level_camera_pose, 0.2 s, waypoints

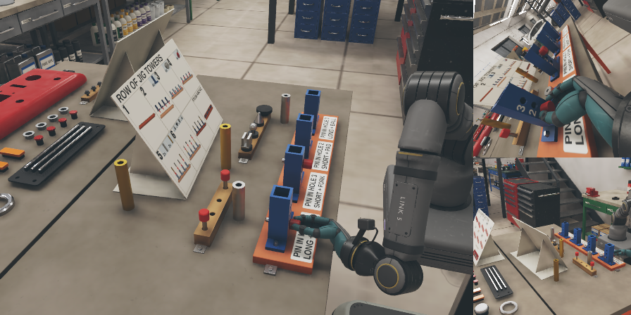R 124 579 645, -96 0 29, 28 34 90, 21, tips 13 22 104, 18 55 105, 4 56 105. Base. Camera 1521, 0 54 84, 100 0 0
R531645411404500529528534590021t500500500i500500500m500500500 B500500500

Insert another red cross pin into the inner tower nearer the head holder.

R534644410404501528527534590042t500488500i500514500m500513500
